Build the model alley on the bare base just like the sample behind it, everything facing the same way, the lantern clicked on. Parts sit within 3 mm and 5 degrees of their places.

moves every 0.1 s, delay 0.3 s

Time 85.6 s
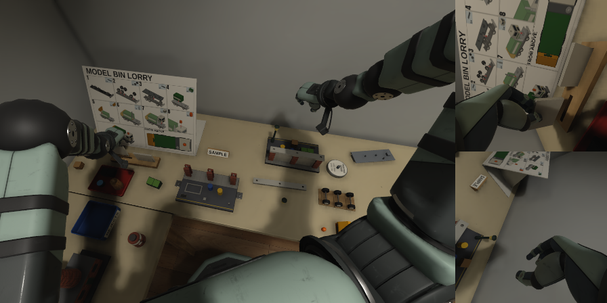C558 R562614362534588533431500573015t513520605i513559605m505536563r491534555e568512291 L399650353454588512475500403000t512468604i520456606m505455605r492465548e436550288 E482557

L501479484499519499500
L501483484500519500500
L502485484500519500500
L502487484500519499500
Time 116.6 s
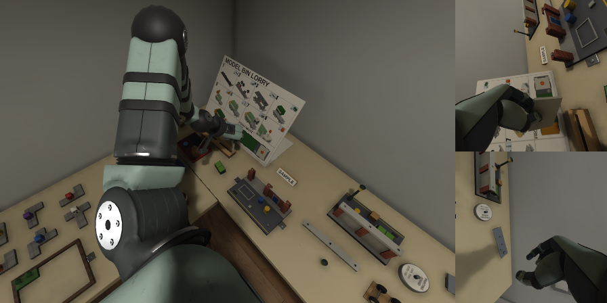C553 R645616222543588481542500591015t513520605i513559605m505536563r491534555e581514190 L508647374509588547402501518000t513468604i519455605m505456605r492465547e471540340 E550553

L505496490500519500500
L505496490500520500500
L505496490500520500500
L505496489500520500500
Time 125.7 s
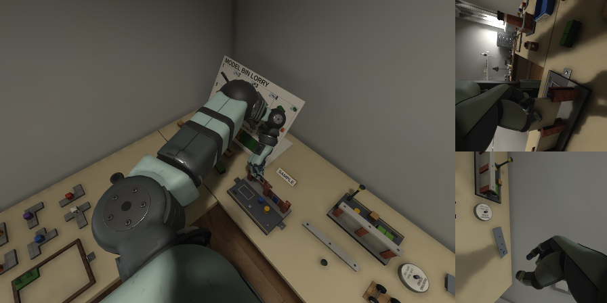C553 R644616222543588481542500591015t513520605i513559605m505536563r491534555e581514190 L529660342525587458582504558000t513468604i520455605m505456605r492464547e505575339 E550553

L499508499
L499503499
hold
hold
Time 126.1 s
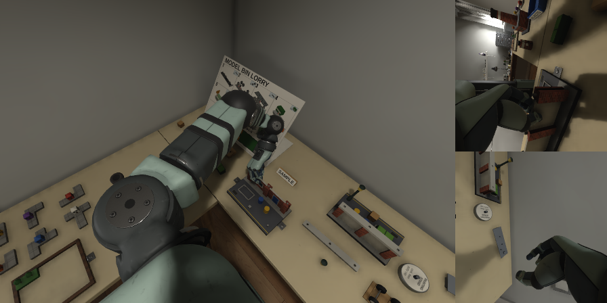C553 R644616222543588481542500591015t513520605i513559605m505536563r491534555e581514190 L529665342525587458581504558000t513468604i520455605m505456605r492464547e505580338 E550553

L498500498500498500500
L498500498500496500500
hold
L499500498500498500500
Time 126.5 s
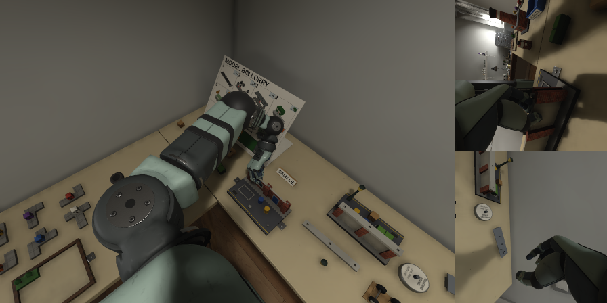C553 R645616222543588481542500591015t513520605i513559605m505536563r491534555e581514190 L529666342526587458581504559000t512468604i520455605m505456605r492464547e505581339 E550553

hold
hold
hold
L499499498t502481492i497510495m499511494
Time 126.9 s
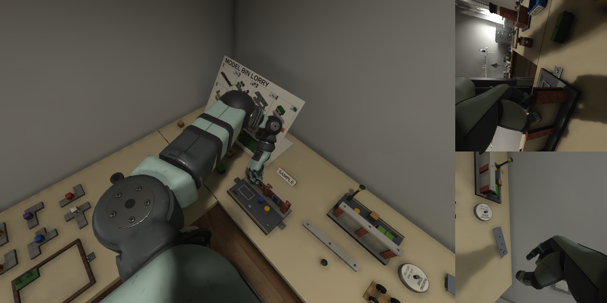C553 R645616222543588481542500591015t513520605i513559605m505536563r491534555e581514190 L529666342527587459579504561000t512468604i520456605m505456605r492464547e504580339 E550553

Lt501500500i500501500m500501500
Lt500501500i500499500m500499500
L499499499i501499500
Lt500500499m500499499
Li500499500m500499500
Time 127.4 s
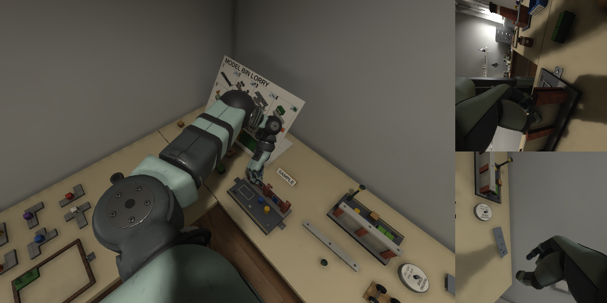C553 R645616222543588481542500591015t513520605i513559605m505536563r491534555e581514190 L529666341527587459579504561002t512470604i519455605m505455606r492464547e504580339 E550553

Lt500504500i500495500m500495500
Lt500506500i500493500m500492500r500501504
Lt500504501i500495500m500494500
Lt500501501i500497500r500501504
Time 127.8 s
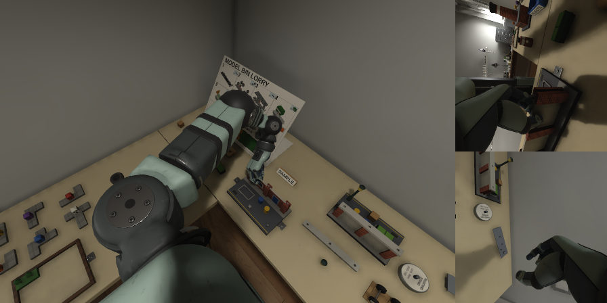C553 R644616222543588481542500591015t513520605i513559605m505536563r491534555e581514190 L529666341527587459579504561008t512472604i520451605m505451606r492464547e504580339 E550553

Lr500501504
Lr500501504
L499497498
L499490498
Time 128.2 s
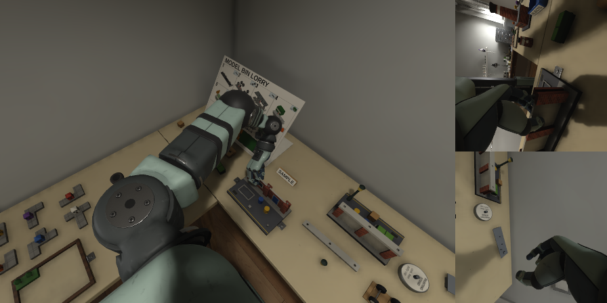C553 R644616222543588481542500591015t513520605i513559605m505536563r491534555e581514190 L529666342527587459579504561015t512475605i520447605m505447606r492466553e504580339 E550553

L499483499r500500501
L498481499
L498484499
L499490498
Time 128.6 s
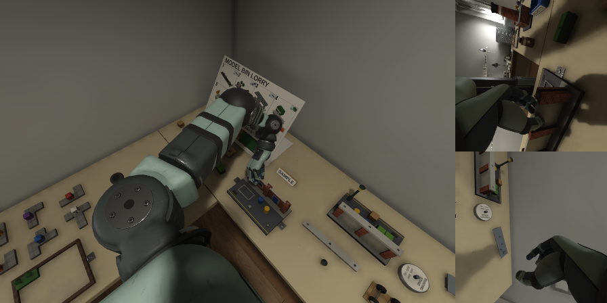C553 R644616222543588481542500591015t513520605i513559605m505536563r491534555e581514190 L529662341527587459579504561015t512475605i520447605m505447606r492466555e505577339 E550553

hold
L498499499
hold
hold
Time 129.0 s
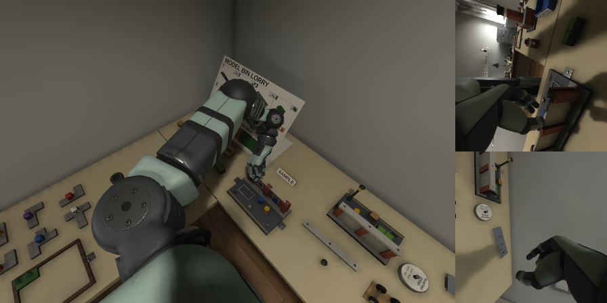C553 R645616222543588481542500591015t513520605i513559605m505536563r491534555e581514190 L529658341527587459579504561015t512475605i520447605m505447606r492466555e505573339 E550553

hold
Lt500501500i500498501m500501499
Lt500509501i499488502m499508493
Lt500522501i497476501m499516479
Lt500531499i494470498m500516466
Lt500528497i494475496m501507469
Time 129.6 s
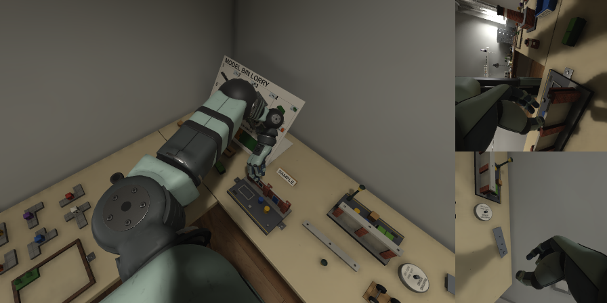C553 R644616222543588481542500591015t513520605i513559605m505536563r491534555e581514190 L529658342527587459579504561018t512476605i520444606m505449604r492466555e505573339 E550553

Lm501501481
Li498495499m501500492
Li499499500m500500495
hold
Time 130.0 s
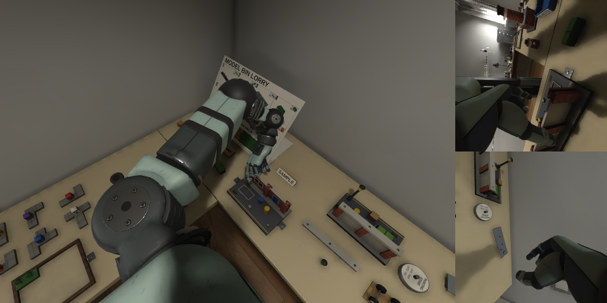C553 R644616222543588481542500591015t513520605i513559605m505536563r491534555e581514190 L529658341527587459579504561059t512509604i513411604m505463567r492466555e505573339 E550553

Lt501498501
L496500501500497500500t501491501i500503501
L492500504500493500500t500488501i500507501
L487500508500488500500t500487500i500509501
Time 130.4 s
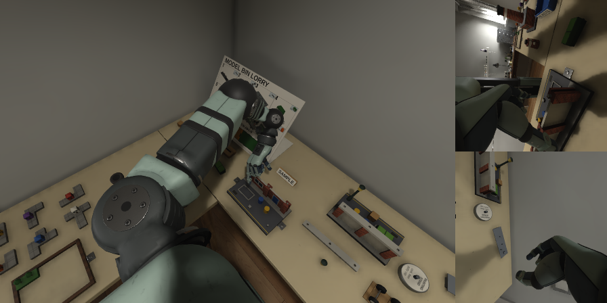C553 R644616222543588481542500591015t513520605i513559605m505536563r491534555e581514190 L529658341527587459579504561061t512510603i513411604m505463563r492466555e505573339 E550553

L484500512500483500500t500488500i500510500
L481499514501481500500t500494500i500507499
L480499515501480500500t500494500
L481499514500480499500t500496500i500505499
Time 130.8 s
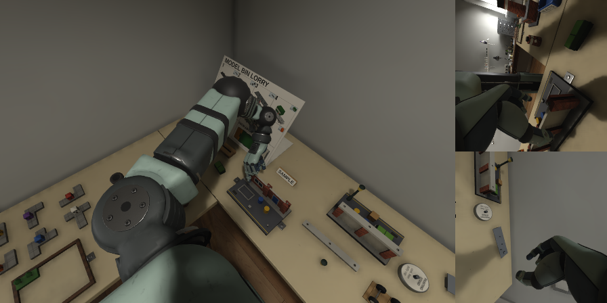C553 R644616222543588481542500591015t513520605i513559605m505536563r491534555e581514190 L524658346534587465565505575038t513494604i513424607m505463563r492466555e499572342 E550553

L481499514500480500500
L481499514500481500500i500505500
L481499514501481500500t500494500i500505500
L481499514501480500500t501482498i501517498m500500497r500500498
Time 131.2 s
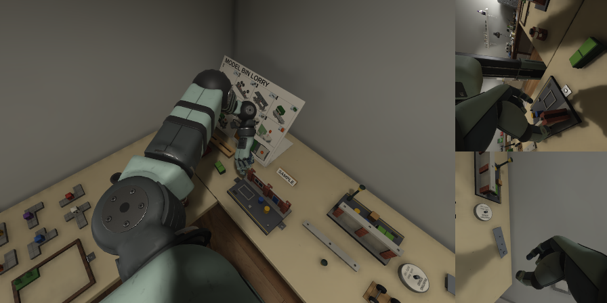C553 R645616222543588481542500591015t513520605i513559605m505536563r491534555e581514190 L517658353543587476542504591031t513490604i513430605m505463563r492466555e488571346 E550553

L482499514500480500500t500497500i500504500m500500499r500501500
L482500514500480500500t500505500i500496500m500500501r500500501
L482499514501480500500m500500502r500500501
L482499514501480500500m500500501
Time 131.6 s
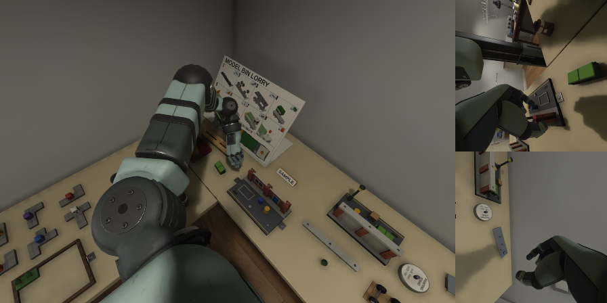C553 R645616222543588481542500591015t513520605i513559605m505536563r491534555e581514190 L510658360548587489515504599017t513481604i513440605m505463561r492467555e478570348 E550553

L482499514500480500500
L482499514500481500500
L483499514500481500500
L483499514501480500500
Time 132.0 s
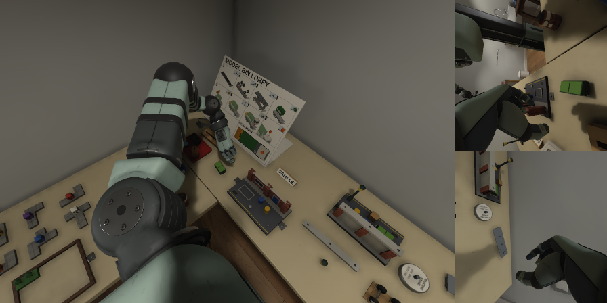C553 R645616222543588481542500591015t513520605i513559605m505536563r491534555e581514190 L502658367549587504486504599028t513489604i513432605m505463563r492466555e468569348 E550553

L483499514501480501500
L483499514500480501500
L483499514500480500500
L483500514501480500500
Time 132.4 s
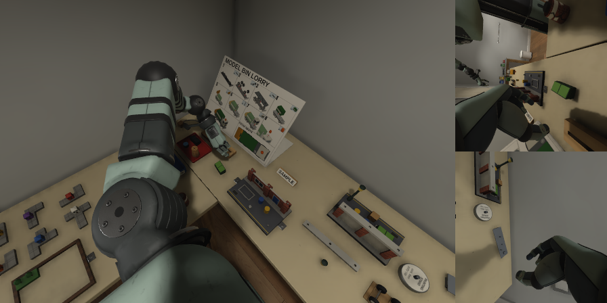C553 R645616222543588481542500591015t513520605i513559605m505536563r491534555e581514190 L496658373546588516462503592028t513489604i513432605m505463563r492466555e460567347 E550553

L483500514501480500500
L483499514500481500500
L483499515500481501500
L483499515500480501500
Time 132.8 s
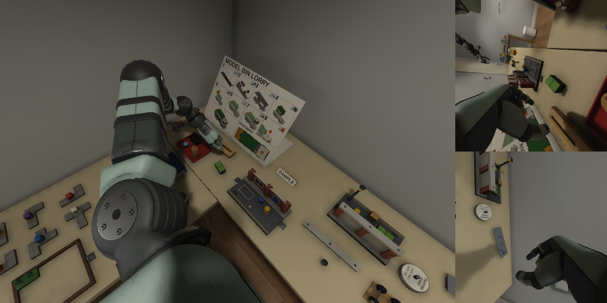C553 R645616222543588481542500591015t513520605i513559605m505536563r491534555e581514190 L488658381538588529435503576028t513489604i513432605m505463563r492466555e453566346 E550553

L484499514501480500500
L483500514501480500500
L483500515500480501500
L484500515500480501500
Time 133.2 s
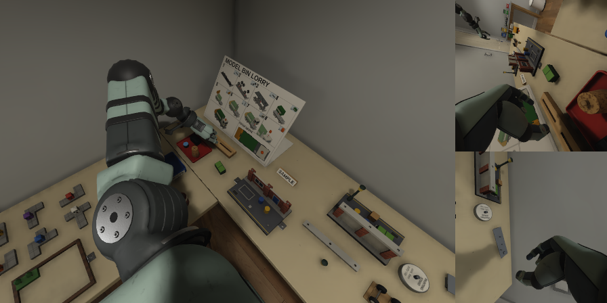C553 R645616222543588481542500591015t513520605i513559605m505536563r491534555e582514190 L482659387529588538418503557028t513489604i513432605m505463563r492466555e447565344 E550553

L484499515500481500500
L483500515500481500500
L483500515501480501500
L484500515501480501500
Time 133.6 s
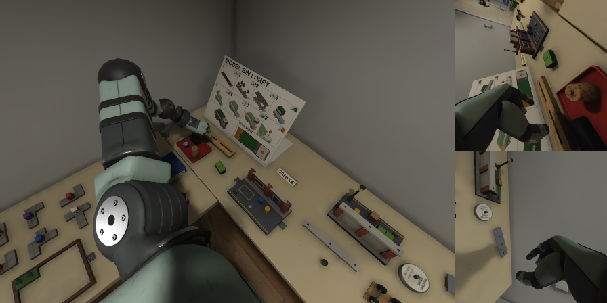C553 R645616222543588481542500591015t513520605i513559605m505536563r491534555e582514190 L474659395516588544404503529028t513489604i513432605m505463563r492466555e444564343 E550553

L485500515500480500500
L484501515500480500500
L483501515500480501500
L484501516500481501500e495500498
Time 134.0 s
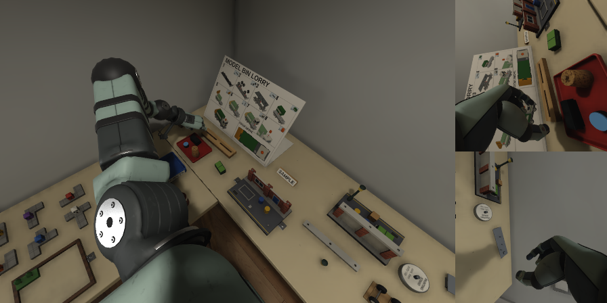C553 R645616222543588481542500591015t513520605i513559605m505536563r491534555e582514190 L468660401504588547400502504028t513489604i513432605m505463563r492466555e442563342 E550553

L484501516501481500500
L484501516501480500500
L484502516500480501500
L484502516500480501500
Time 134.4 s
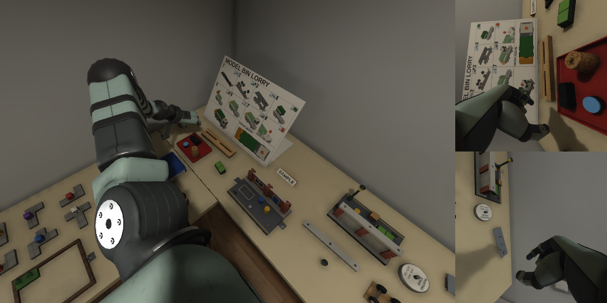C553 R645616222543588481542500591015t513520605i513559605m505536563r491534555e582514190 L459661409488588545404502472028t513489604i513432605m505463563r492466555e440563341 E550553

L484503515500481501500
L484504515500481500500
L484505516500480500500
L485507516500481500500
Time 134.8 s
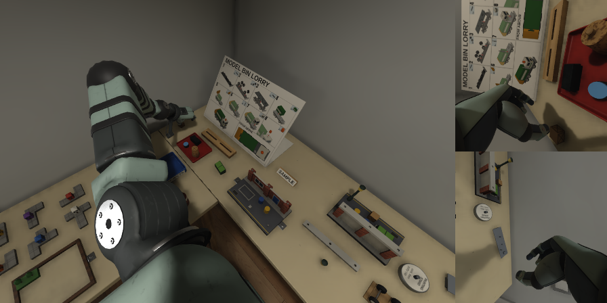C553 R645616222543588481542500591015t513520605i513559605m505536563r491534555e582514190 L453662415477589540414501449028t513489604i513432605m505463563r492466555e440565341 E550553

L487509514500484501500
L490512509500488501500
L495513504500493500500
L499510501
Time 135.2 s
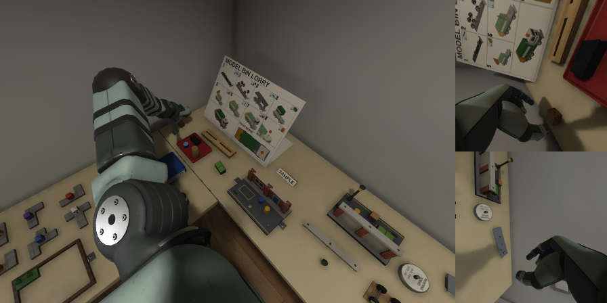C553 R645616222543588481542500591015t513520605i513559605m505536563r491534555e582514190 L446666422467589532430500428028t513489604i513432605m505463563r492466555e441570342 E550553

L500505499
L500501498
hold
L500499499
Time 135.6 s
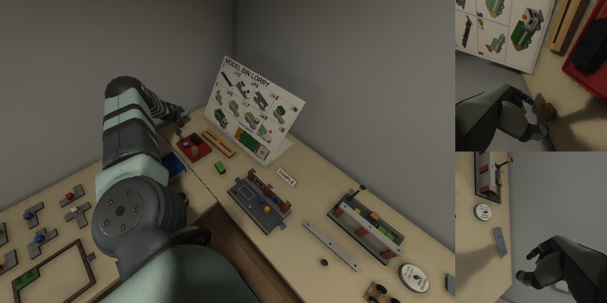C553 R645616222543588481542500591015t513520605i513559605m505536563r491534555e582514190 L445670423465589530435500424028t513489604i513432605m505463563r492466555e444575343 E550553

hold
hold
hold
hold
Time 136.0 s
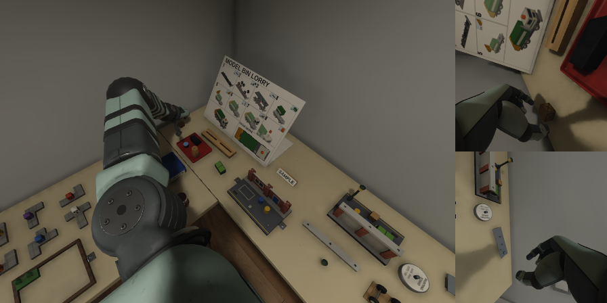C553 R645616222543588481542500591015t513520605i513559605m505536563r491534555e582514190 L445670423465589530435500424028t513489604i513432605m505463563r492466555e444575344 E550553

hold
L500498498
hold
L500498498
hold
L500498498
hold
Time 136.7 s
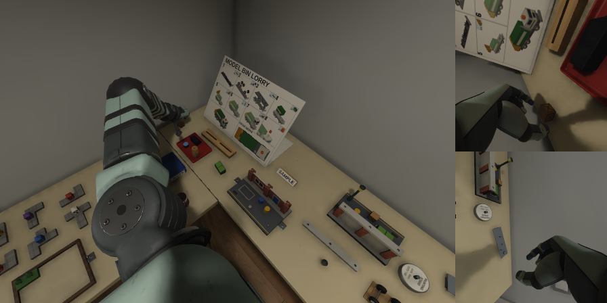C553 R645616222543588481542500591015t513520605i513559605m505536563r491534555e582514190 L445670423465589530435500424028t513489604i513432605m505463563r492466555e444575343 E550553

L500500499t500497500i500502500
L499505501501499501500t500494500i500505500
L498510503
L499513502t500495500i500505500
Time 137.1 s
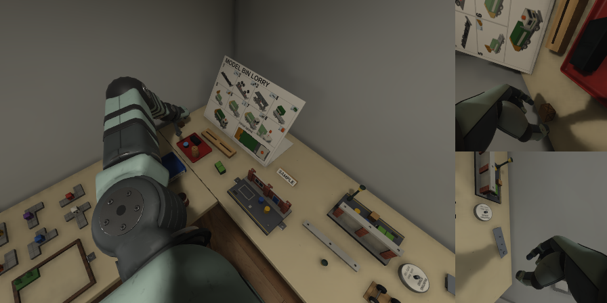C553 R645616222543588481542500591015t513520605i513559605m505536563r491534555e582514190 L445670423465589530435500424028t513489604i513432605m505463563r492466555e444575343 E550553

L500511500t500496500i500504500
L500506498i500504500
Lt500497500i500504500
Lt500497500i500504500
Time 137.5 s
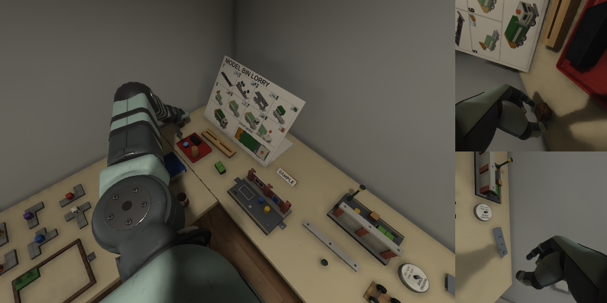C553 R645616222543588481542500591015t513520605i513559605m505536563r491534555e582514190 L444675424464588530436500423019t513482604i513438605m505463563r492466555e447581344 E550553

Lt500496500i500504500
Li499504500
Lt500496500i500504500
Lt500498500i500502500
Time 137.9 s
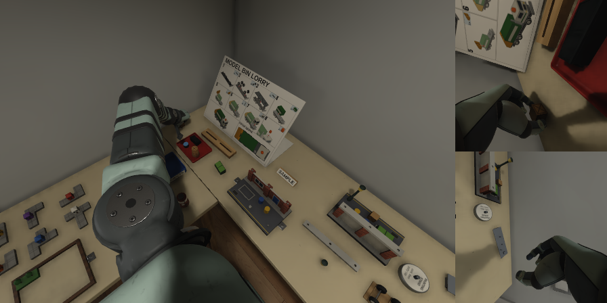C553 R645616222543588481542500591015t513520605i513559605m505536563r491534555e582514190 L444676424464588530436500423014t513479604i513442605m505463562r492466555e448581344 E550553

Lt500493498i501507498m500500498r500500499
Lt501488496i502512496m500500497r500500497
Lt501487496i502513496
Lt501486496i502513496m500500497
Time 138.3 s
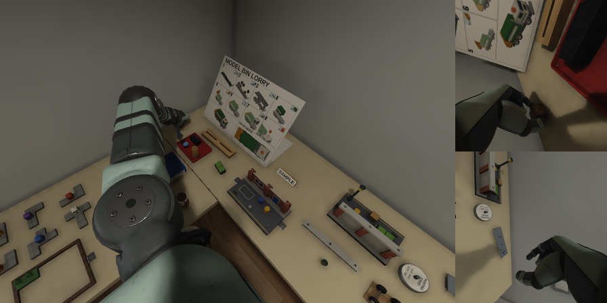C553 R645616222543588481542500591015t513520605i513559605m505536563r491534555e582514190 L444676424464588530436500423012t513478605i513444606m505463562r492466555e448581344 E550553

Lr500500498
Lm500500497r500500498
Lr500500498
L500496499
L500487499m500500498r500500498
